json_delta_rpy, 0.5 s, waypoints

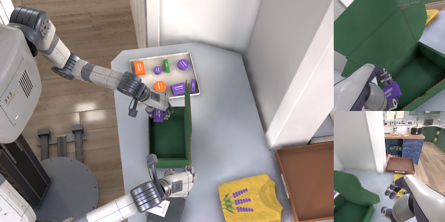R 636 -17 1140, -19 59 -79, 95 31 -1, 26, tips 15 26 124, 23 67 125, 6 67 125, -10 40 67, -22 39 60. L 489 244 979, 0 0 -100, -97 -25 0, 33, tips 15 -22 124, 23 -70 126, 6 -70 125, -10 -42 56, -22 -42 51. Base. Camera 717 -522 2443, -12 47 -87, 96 28 2

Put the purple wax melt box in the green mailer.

{"right": {"position": {"x": 0.2, "y": -0.1, "z": 0.0}, "rotation": {"roll": 0.1, "pitch": 0.0, "yaw": 0.0}, "grip": 0.26, "thumb": {"thumb_x": 0.0, "thumb_y": 0.2, "thumb_z": 0.0}, "index": {"index_x": -0.2, "index_y": 0.4, "index_z": 0.5}, "middle": {"middle_x": 0.0, "middle_y": 0.2, "middle_z": 0.1}, "ring": {"ring_x": -0.1, "ring_y": 0.2, "ring_z": -0.5}, "little": {"little_x": 0.2, "little_y": 0.1, "little_z": 0.0}}, "left": {"position": {"x": 66.0, "y": -91.9, "z": -13.7}, "rotation": {"roll": -0.3, "pitch": -0.2, "yaw": 3.0}, "grip": 0.18, "thumb": {"thumb_x": 1.0, "thumb_y": -12.9, "thumb_z": -3.0}, "index": {"index_x": -0.8, "index_y": 7.3, "index_z": -1.5}, "middle": {"middle_x": -0.2, "middle_y": 5.5, "middle_z": -1.9}, "ring": {"ring_x": -0.5, "ring_y": 0.5, "ring_z": 0.6}, "little": {"little_x": 0.7, "little_y": 0.8, "little_z": 0.6}}, "base": {"forward": 0.1, "left": -0.1, "turn_left": 0.0}}
